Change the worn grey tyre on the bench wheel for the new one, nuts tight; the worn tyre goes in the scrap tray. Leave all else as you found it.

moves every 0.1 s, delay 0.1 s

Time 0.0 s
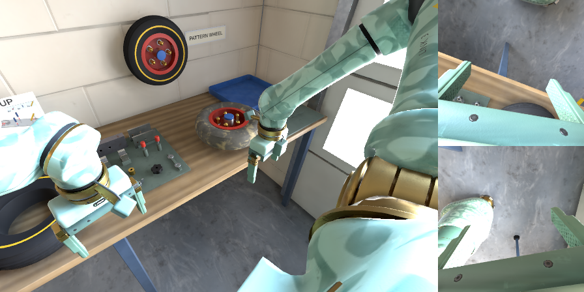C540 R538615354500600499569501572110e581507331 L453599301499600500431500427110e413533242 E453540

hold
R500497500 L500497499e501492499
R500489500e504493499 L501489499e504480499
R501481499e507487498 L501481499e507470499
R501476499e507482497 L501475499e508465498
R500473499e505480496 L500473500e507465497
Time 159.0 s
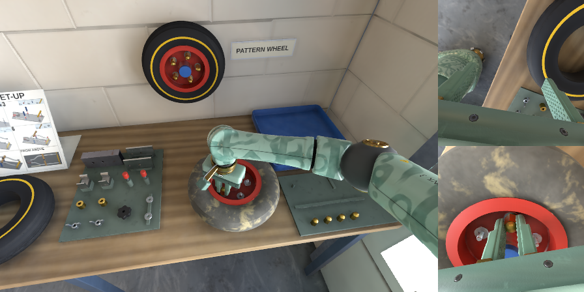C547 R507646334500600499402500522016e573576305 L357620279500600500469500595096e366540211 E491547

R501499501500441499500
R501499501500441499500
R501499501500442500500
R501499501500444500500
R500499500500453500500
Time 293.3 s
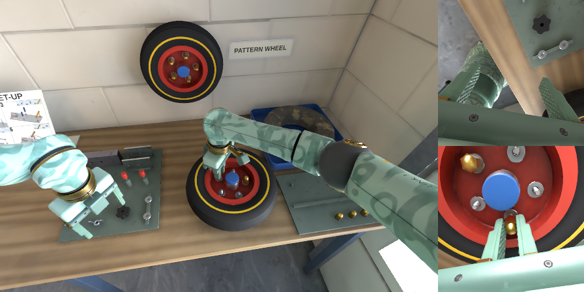C547 R504643348500600500453500412017e562576306 L436623305500600500552500585087e381539266 E491547

R500503499
R500503499
R500503499
R500502499
R500502499
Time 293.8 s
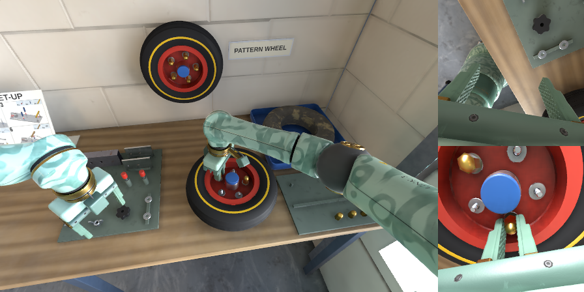C547 R504645348500600500453500412017e561577305 L436623305500600500552500585087e381539266 E491547

R500503499
hold
R500500500
hold
hold
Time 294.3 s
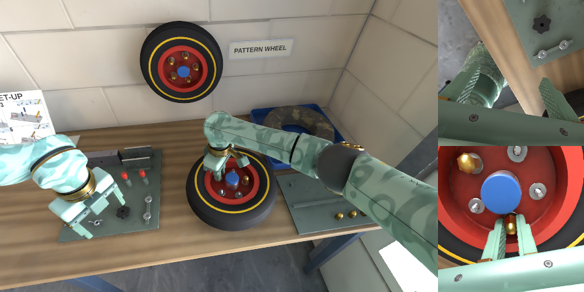C547 R504645348500600500453500412017e561577305 L435623305500600500552500586087e381539266 E491547

hold
hold
hold
R500500499500513500500
R500500499500528500500
R500500499500542500500
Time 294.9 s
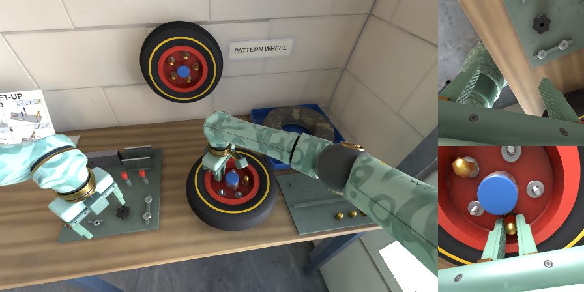C547 R504645348500600500430500429017e561577305 L436623305500600500552500585087e381539266 E491547

R500500499501553500500
R500500500501558500500
R501500500500559500500
R501500500501559500500
R501500500501558500500
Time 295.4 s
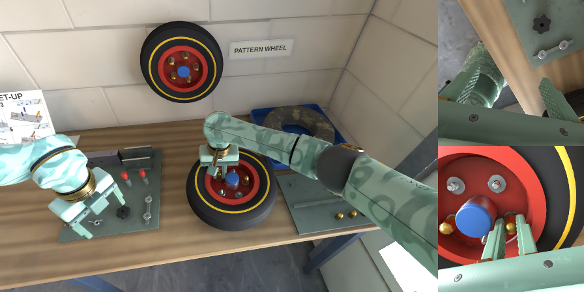C547 R504645348500600500402500520017e561577305 L436623305500600500552500585087e381539266 E491547

R502500500500558500500
R502500500500559500500e501498501
R502500500500559500500
R503500499500559500500
R503500499500559500500
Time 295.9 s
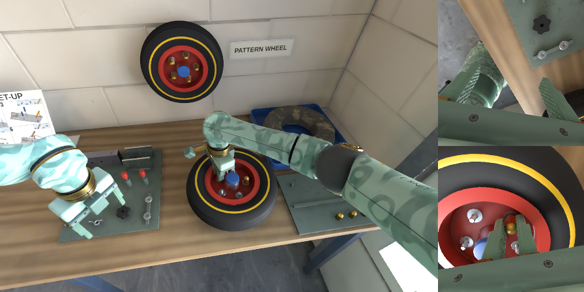C547 R504645348500600500486500599017e561577305 L436623304500600500552500585087e381539266 E491547

R503500499500559500500
R503500498500558500500
R503500498500558500500
R503500497500559499500
R503500497499559500500
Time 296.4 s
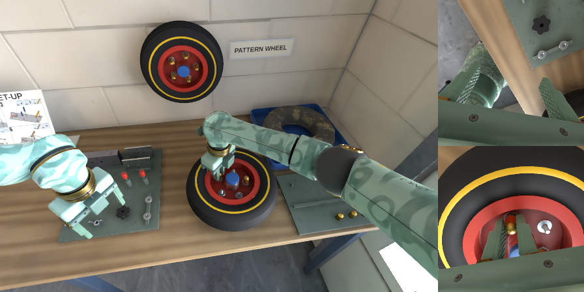C547 R504645348500600500576500565017e561578304 L436623304500600500552500585087e381539266 E491547

R503500497499558500500e502498501
R503500496499559500500
R502500496499559500500
R502500496499558500500
R501500496500558500500
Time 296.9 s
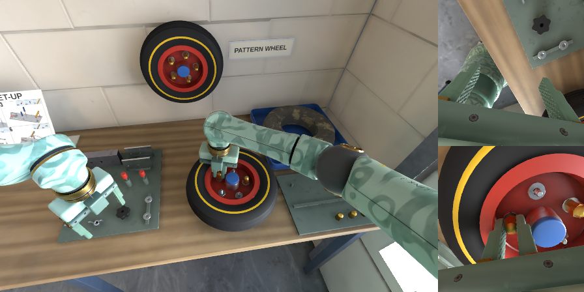C547 R504646348500600500592500460017e561577304 L436623304500600500552500585087e381539266 E491547

R501500496500557500500
R501500497499547500500
R500500497499534500500
R500500497500519500500
hold
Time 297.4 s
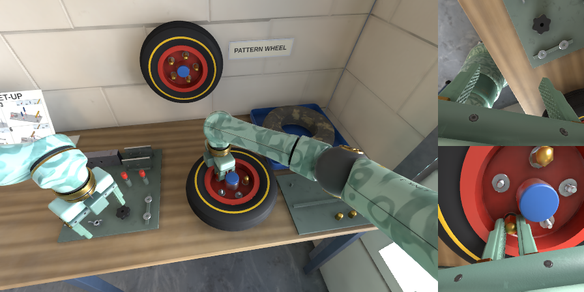C547 R504646348500600500538500407017e561578304 L436623304500600500552500585087e381539266 E491547

hold
hold
R500499499500500500500
hold
hold
hold
R500499499500500500500
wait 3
R500499499500500500510
R500499499500500500507
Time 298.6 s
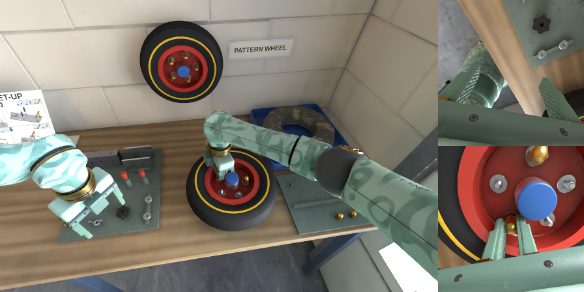C547 R504646348500600500537500407025e561578304 L436623305500600500552500585087e381539266 E491547

hold
hold
R501500500500495500500
R500500499500476500500
R500500498499458500500
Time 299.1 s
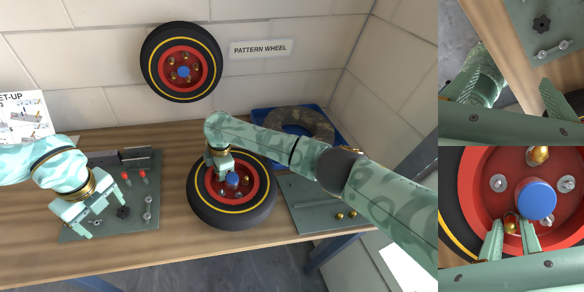C547 R504646348500600500552500414024e561578304 L436623305500600500552500585087e381539266 E491547

R501500499499447500500
R502500500500442500500
R501500500500441500500
R500499499500442500500
R502499500500442499500
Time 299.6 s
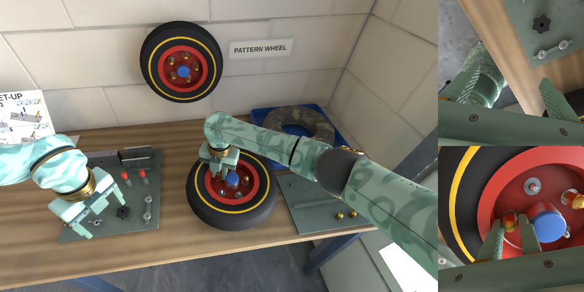C547 R504645348500600500600500503023e561578304 L436623305500600500552500586087e381539266 E491547

R502500501500441499500
R501500500500441500500
R500499499500441500500
R500499499500441500500
R500500500500441499500
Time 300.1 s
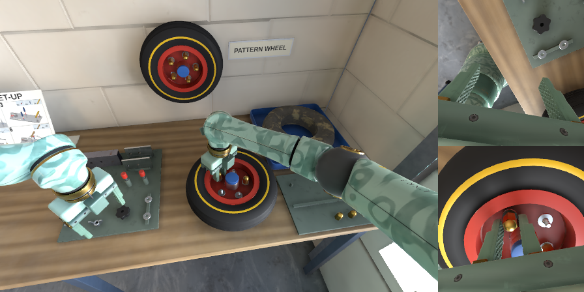C547 R504645348500600500550500586024e561578304 L436623305500600500552500585087e381539266 E491547

R500500500500441499500
R500499500500442500500e501496502
R500499500500442500500
R500499500500441500500
R501500500500441500500
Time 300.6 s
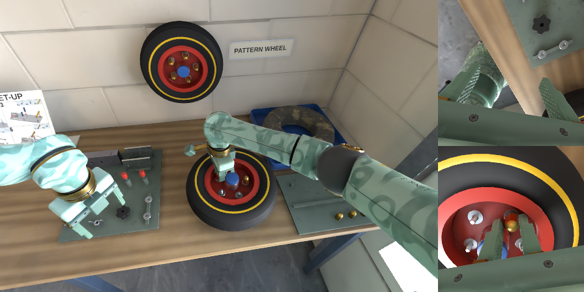C547 R504646348500600500444500583024e561577305 L436623305500600500552500585087e381539266 E491547

R502500501500441499500
R501500500500441499500
R500499499500441500500
R502499500500442500500
R502499501500442500500
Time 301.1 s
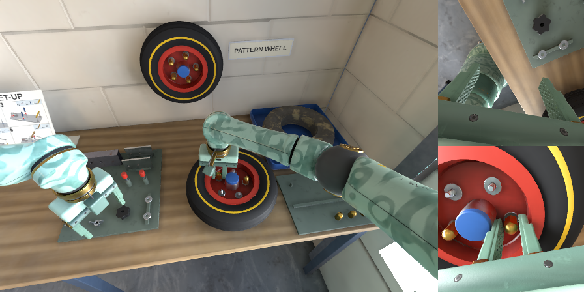C547 R504646348500600500403500475024e562578305 L436624305500600500552500585087e381539267 E491547

R501499500500445500500
R500499499500454500500
R499500499500473500500
R500500500500491500489
hold
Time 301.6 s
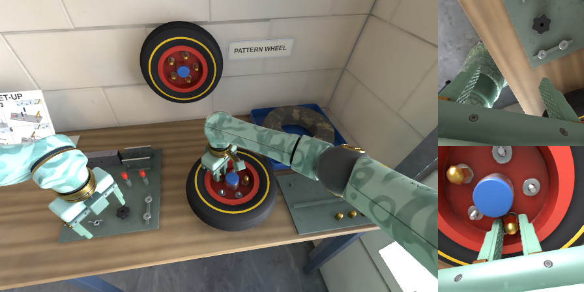C547 R504646348500600500439500420024e562578305 L436623305500600500552500585087e381539266 E491547

hold
hold
R500499499500505500500
R500499499500524500494
R500499500500542500500
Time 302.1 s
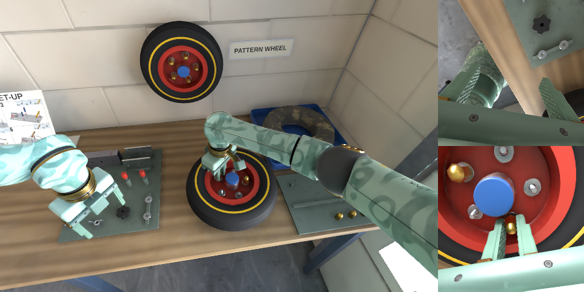C547 R504646348500600500433500426017e562578304 L436623305500600500552500585087e381539266 E491547

R500499500500552500500
R500499500501557500500e501498502
R501499500501559500500
R501499500500559500500
R502499500500559500500
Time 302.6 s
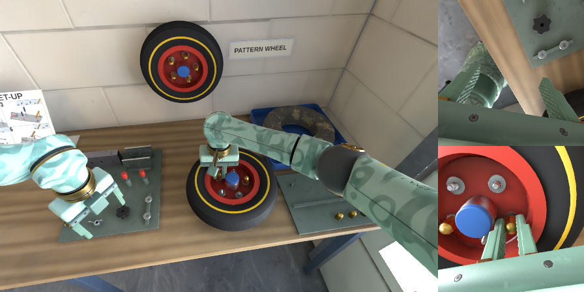C547 R504645348500600500402500519017e562577305 L436623304500600500552500585087e381539266 E491547

R502499500500558500500
R502499500500558500500
R503499500500559500500
R503500499500559500500
R503500499500559499500
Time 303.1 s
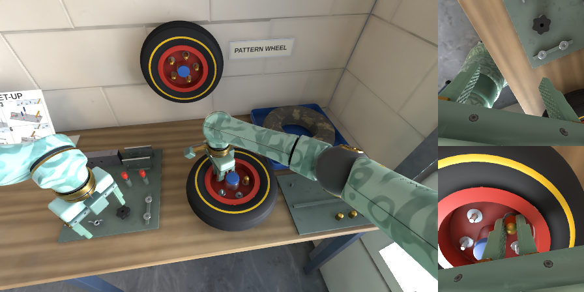C547 R504645348500600500474500597017e561578304 L436623304500600500552500586087e381539266 E491547

R504500498500559499500e501498501
R504500498500559500500
R504500498500559500500
R503500497500558499500
R503500497499558500500
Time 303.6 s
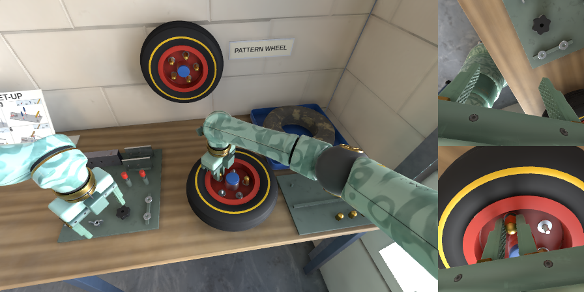C547 R504646348500600500583500556016e561578304 L436623304500600500552500586087e381539266 E491547

R503500497499559500500
R502500496500559500500
R502500496500558500500
R502500496499558500500
R501500496499558500500e501499501
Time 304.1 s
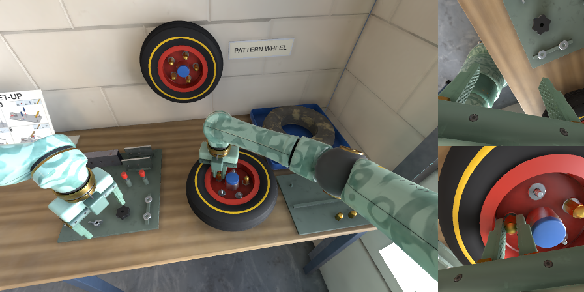C547 R504646348500600501592500460016e561578304 L436623304500600500552500585087e381539266 E491547

R501500496499555500500e501498501
R500500497499546501500
R500500497500526501500
R500500497500509500500
hold
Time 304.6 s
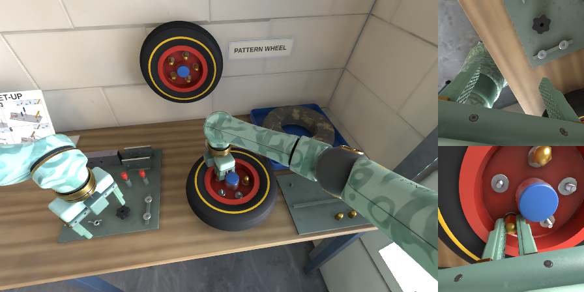C547 R504646348500600500538500407016e561578304 L436623304500600500552500586087e381539266 E491547

hold
R500499499500500500500
hold
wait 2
R500499499500500500510
R500499499500500500507
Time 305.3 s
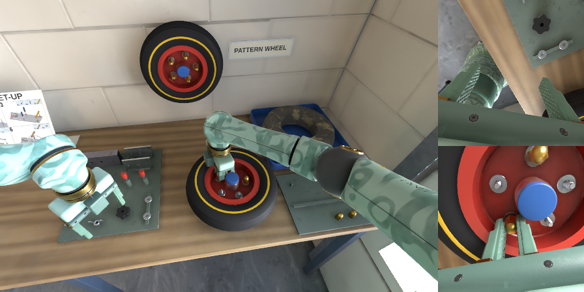C547 R504646348500600500537500407026e561578304 L436623305500600500552500585087e381539266 E491547

hold
hold
R500500500500497500500
R500500499500480500500
R500500498499460500500
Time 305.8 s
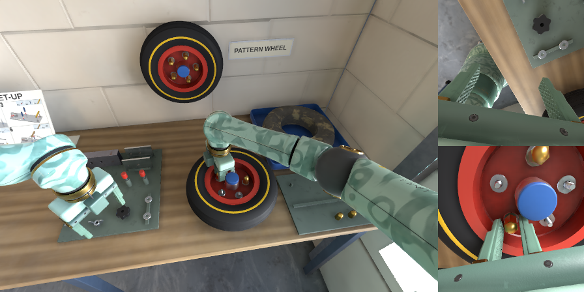C547 R504646348500600500549500413023e561578304 L436623305500600500552500585087e381539266 E491547

R500500498499449500500
R501500500500444500500
R501500500500441500500
R501499499500441500500
R501499500500441499500
